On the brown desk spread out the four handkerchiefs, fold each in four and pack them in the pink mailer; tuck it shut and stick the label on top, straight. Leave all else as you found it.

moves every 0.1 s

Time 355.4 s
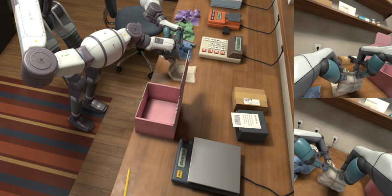C548 R532716507541591509589462477000t522543653i528561654m509556578e402661428 L534718523505564423411538526000t520452654i525434655m509444579e495685686

R511499498500501506500t501516495i500486494 L511499498501501506500t502481494i503519493e535458496
R512499498501500506500t501512497i495490496 L512499499501501506500t503479493i504521492e535454494
R512500497501500506500t503507499i494495498m500500499 L511500498501501506500e534453491
R510503498500500506500t505506499 L511503499502501506500e533453488
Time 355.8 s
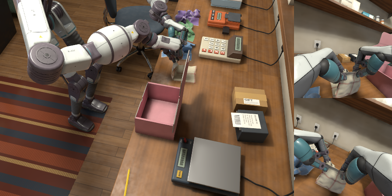C548 R536716506533594510592470476000t516546652i526561654m509556578e409657428 L538718523498565424409530527000t521453654i525435655m509444579e509667684

R510503499500500505500t506507499 L510503499502501505500e531453486
R511503499501500505500m500500501 L510502498502501505500e528453483
R511502497501501506500 L511503499502500506500e526453481
R512504498500501507500i501492497 L511505498503500507500e525451477
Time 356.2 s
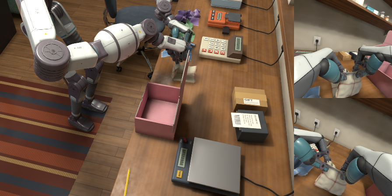C548 R540718505526596511594478475000t516545653i526561654m509556578e415655429 L542719522493566425407523529000t521453654i525435655m509444579e521649677

R513507498500500508500t506509498i501491497 L513507499504501508500e524449473
R515506497501500509500t506508498i501492497 L516506498504501509500e522449470
R515510498501500510500t507511497i502490496 L516510498504501510500e519454467
R518513497501501510500t507512497i502488496 L517513497505501510500e516458464
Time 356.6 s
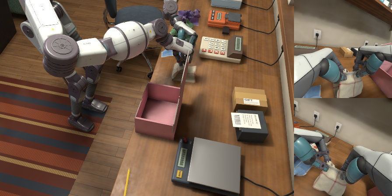C548 R546721504513598512596490475000t516546652i526561654m509556579e423651432 L548723521484567428405510530000t521453654i525435655m509444579e529630665

R518516497501501511500t507513497i503486495 L518515497505500510500e513465464
R516516497501500510500t507515496i503485494 L516516498505500509500e510474468
R512515498500500508500t506517495i502484493 L511515499504501507500e507483475
R507510499500500505500t505514496i499486494 L507510499503501504500e504489482
